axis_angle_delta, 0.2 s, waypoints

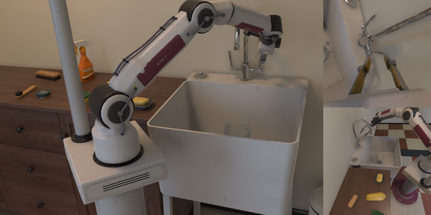R 775 264 456, 38 68 -62, 47 44 77, 47. Camera -205 -1055 988, 31 85 -43, 92 -38 -8

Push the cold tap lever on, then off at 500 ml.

position: 0.6 0.5 1.1; rotation: 0.30 -0.71 0.64 2.6
